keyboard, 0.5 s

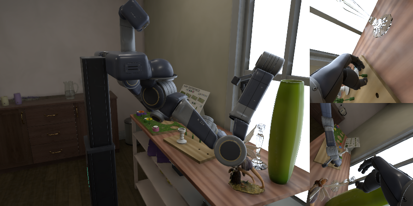R 388 216 895, 29 89 36, -15 -33 93, 30, tips 14 24 125, 24 69 125, 7 69 125, -10 40 66, -22 39 60. L 360 582 1194, -4 91 42, -96 9 -27, 29, tips 15 -25 124, 24 -69 125, 7 -69 125, -10 -40 66, -21 -39 59. Base. Camera 638, 0 25 97, 100 2 0

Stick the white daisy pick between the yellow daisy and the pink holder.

R> x1 L> a2 f18 w23
